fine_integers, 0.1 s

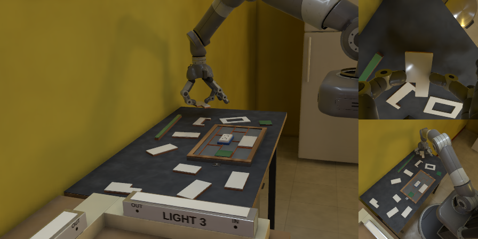R 691 -274 56, 1 -2 -100, -68 -73 1, 39, tips 0 -33 158, 30 112 167, 0 30 160, -30 111 168. Base. Camera 50 1175 462, 44 -85 -29, -89 -45 -5
69120,-27402,5552,29106,-11482,173,3926,0,-3302,15836,3034,11186,16712,0,2954,16027,-3034,11111,16775,0,0,0

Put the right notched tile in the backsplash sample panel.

65052,-23285,5707,28352,-13173,22,2427,0,-3181,15742,3034,11059,16736,0,2541,15867,-3034,11185,16715,2,0,-1
